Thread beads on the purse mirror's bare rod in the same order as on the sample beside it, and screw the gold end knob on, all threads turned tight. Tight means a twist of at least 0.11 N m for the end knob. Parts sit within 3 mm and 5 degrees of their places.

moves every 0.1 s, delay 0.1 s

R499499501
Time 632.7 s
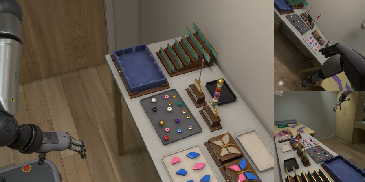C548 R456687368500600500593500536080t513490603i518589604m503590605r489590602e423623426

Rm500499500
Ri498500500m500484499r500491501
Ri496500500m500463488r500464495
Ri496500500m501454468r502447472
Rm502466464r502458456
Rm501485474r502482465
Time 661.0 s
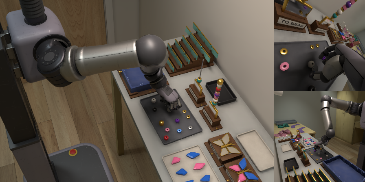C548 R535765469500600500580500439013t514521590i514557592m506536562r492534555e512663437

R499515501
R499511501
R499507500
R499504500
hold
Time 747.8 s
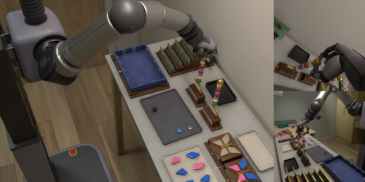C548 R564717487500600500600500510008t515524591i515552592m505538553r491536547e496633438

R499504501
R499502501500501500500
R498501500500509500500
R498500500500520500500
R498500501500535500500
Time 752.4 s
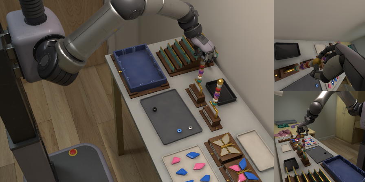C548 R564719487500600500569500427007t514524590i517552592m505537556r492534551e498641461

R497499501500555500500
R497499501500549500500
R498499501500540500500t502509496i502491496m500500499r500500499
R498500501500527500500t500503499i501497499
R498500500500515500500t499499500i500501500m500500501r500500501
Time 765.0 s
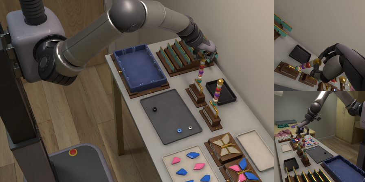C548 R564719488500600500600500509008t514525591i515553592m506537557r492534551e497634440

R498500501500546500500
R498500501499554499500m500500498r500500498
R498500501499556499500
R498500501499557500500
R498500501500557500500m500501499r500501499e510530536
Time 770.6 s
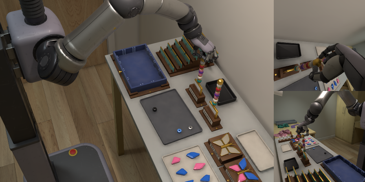C548 R564719487500600499589500455015t514520590i514558592m506536558r492534552e495635455

R499499501501470500500t500505500
R499499501501482500500i500495500
R499499501500491500500i501495500
R499499501500498500500t500502499i501496498m500500499r500500499
R499499501500509500500t501506497i502492495m500500498r500500497
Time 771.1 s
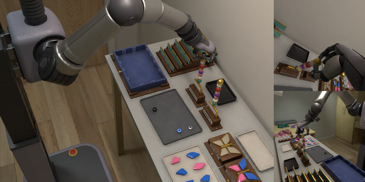C548 R564719487500600500600500499009t514523591i515554593m506536562r492534556e495633444

R499500501500522500500t501511495i502489493m500500497
R499499501500539500500m500500497r500500498e498504536
R499499501500553500500t501512495i502488494m500500497r500500498
R498499502499561499500m500500497r500500498
R498499502499564499500r500500498
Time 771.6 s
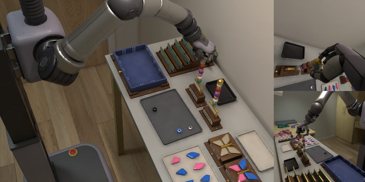C548 R564719487500600500591501460008t514524590i515553591m506536558r492534552e495634454

R497499502500564500500m500500497r500500498
R497499501500563500500
R497499501500555500500m500500498r500500498
R497499501499545500500t501509496i502490495
R498499501500531500500t500503499i500497499m500500501r500501500
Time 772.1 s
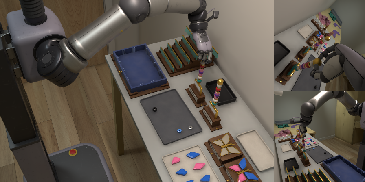C548 R564719488500600500519500402008t514524590i515553592m506536555r492534549e501650469

R498499500500517500500t500499500i500501500r500500501
R499499499500496500500t500498500i500502500e498495501
R499499499500477500500t500496501i500503500e491474496
R499499499500459500500t500495501i500503500
R499498499500447500500t500497500
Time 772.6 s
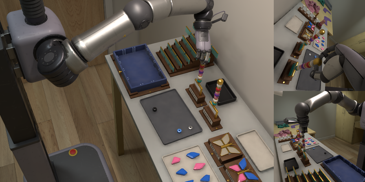C548 R564719488500600500503500400011t514522591i515555592m506536555r492534550e502655471

R499498499500440500500t500500499i499503500m500500503r500500502
R499498500500437500500m500500505r500500504e484459470
R499499501500437500500m500500505r500500504
R498499501500439500500r500500503
R498500501500447500500m500500502r500500502
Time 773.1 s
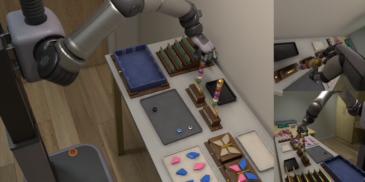C548 R564719487500600499579500439015t514520590i514559592m506536560r492534553e495636460

R498500501501456500500t501504500i501495499
R499500501501470500500t501505500r500500501e501496476
R499499501500482500500i501495500
R499499501500491500500i500495500
Rt499499499i500498499
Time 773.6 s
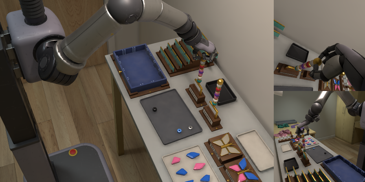C548 R564719487500600500600500496009t515524590i515555591m506536562r492534555e495632446

Rt500504498i501494497m500501498r500500498
Rt501510496i502491495m500500497
Rt501511496i502491495r500500497
Rt501512495i502489495m500500497
Rr500500498
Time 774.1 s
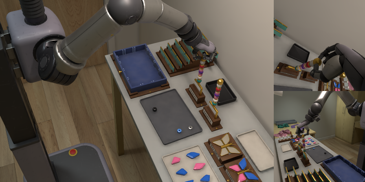C548 R564719487500600500600500500008t515524590i515553591m506536559r492534553e495632445

R499499501500508500500m500500497r500500498
R499499501500518500500i502488494r500500498
R499499501500534500500
R499499501499549500500m500500498r500500498
R498499501499559500500e503518544
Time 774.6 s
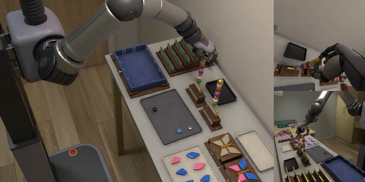C548 R564719487500600500596500473007t515525590i515553591m506536556r492534550e495632450

R498499502500563500500
R497499502500564500500m500501499r500501499
R497499501500564500500
R497499501499558500500
R498499501499548500500t501510496i502489495m500501499r500501499
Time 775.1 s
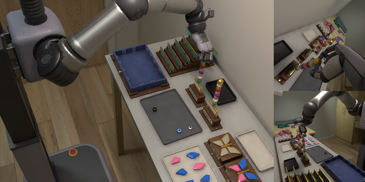C548 R564719488500600500532500405008t515525590i515553591m506537553r492535548e499645467

R498499501500535500500t500505498i501495498
R498499500500522500500t500499500i500501500m500499500r500499500
R498499500500503500500t500498500i500502500m500499501r500499501
R499499500500485500500t500497500i500503500e493482499
R499498500500467500500t500496500i500503500
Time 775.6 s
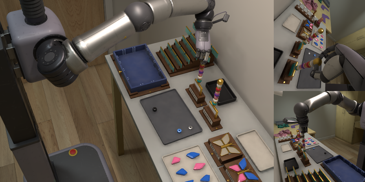C548 R564719488500600500498500400011t514523590i515556592m506537554r492534548e503657471

R499498499500454500500t500498500
R499498499500446500500i499502500m500500502r500500502
R499499499500443500500m500500505r500499504
R499499500500443500500m500499506r500499505
R499499501500443500500m500500505r500500504e488471467
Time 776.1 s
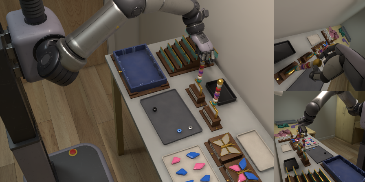C548 R564719487500600500563500422014t514521590i514558592m506537557r492534551e497641465

R499499501500443500500m499500504r500500503
R499499501501443500500
R498499501501449500500t500499500
R499499501501457500500t500502500i500498500r500500501e504498461
R499499501500469500500t500505500i500495500
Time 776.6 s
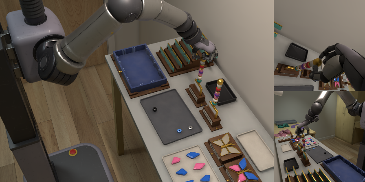C548 R564719488500600500600500496015t514520590i514558592m505536562r492533555e495632448

R499499501500479500500
R499499501500489500500i500495500
Rt500498500i500499499
R499500501500506500500t500503498i501494497m500500499r500500498
R499500501500516500500t501508496i502491495m501500497
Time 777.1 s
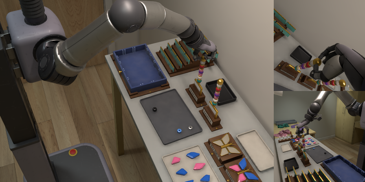C548 R564719488500600500598500521010t514523591i514555592m505536562r492534556e496633439

R499499501500531500500t501511495i502489495r500500497
R498499501500545500500t501510496m500500497e493499543
R498499501500554499500t501511495i502489495m500500497r500500498
R498499501499558499500r500500498
R498499501499558500500m500500497r500500498
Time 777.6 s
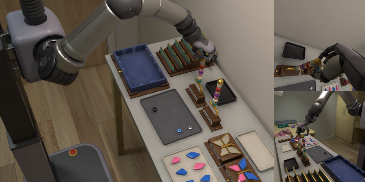C548 R564719487500600500593500463008t514525590i515553591m505536557r492534552e494633452

R498499501500558500500
R498499501500558500500m500500498r500500498
R498499501500558500500e514542530
R497499501499553500500m500501498r500501498
R497499501499544500500
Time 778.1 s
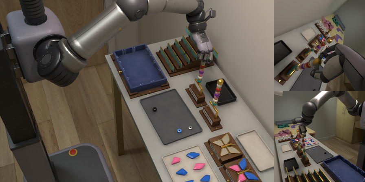C548 R564719488500600500521500402008t514525590i515553591m505537554r492534549e500650470

R498499501500529500500
R499499500500515500500
Rt502511495r500501499
hold
hold
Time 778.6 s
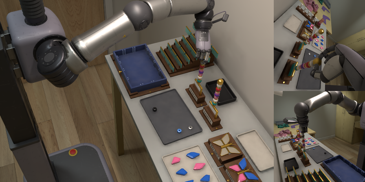C548 R564719488500600500494500400008t515525590i515553591m505537553r492535548e503658472

R499499500500503500500t501510496r500501499
Rt500505498i500495498r500501500
R499500500500493500500t500499500i500501500r500499500
R499500500500478500500t500498500i500502500r500499501
R499499500500461499500t500497500i500503500
